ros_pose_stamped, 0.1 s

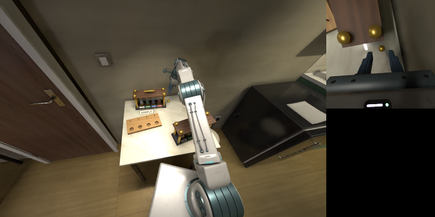R 709 271 137, -7 28 -96, 97 23 -1, 35. Base. Head 13 48. Camera 1 167 694, 65 15 -74, 22 -98 0
pose: {position: {x: 0.7087, y: 0.2712, z: 0.1369}, orientation: {x: -0.614, y: -0.775, z: -0.089, w: 0.117}}
gripper: {position: 0.0353}
base: {forward: 0.0000, left: 0.0000, turn_left: 0.000}
head: {pan: 0.219, tilt: 0.836}

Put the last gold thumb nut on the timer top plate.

pose: {position: {x: 0.7108, y: 0.2721, z: 0.0852}, orientation: {x: -0.609, y: -0.779, z: -0.090, w: 0.116}}
gripper: {position: 0.0359}
